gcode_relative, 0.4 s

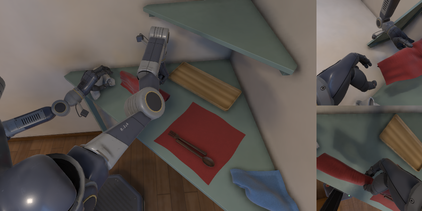R 555 36 122, -70 1 -71, 71 -1 -70, 17, tips 13 22 125, 25 53 126, 7 55 126, -10 43 56, -22 42 51. L 460 207 137, 87 -1 -50, -50 0 -87, 50, tips 15 -14 124, 23 -79 126, 6 -80 125, -10 -41 66, -21 -39 60. Base. Camera 158 -403 776, 42 42 -81, 66 -75 -5

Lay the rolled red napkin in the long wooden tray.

T1 G91 G1 X0.0 Y0.0 Z0.0 A0.0 B0.0 C0.0 S2.1
T2 G91 G1 X2.2 Y-9.9 Z2.4 A0.0 B0.0 C0.0 S49.6
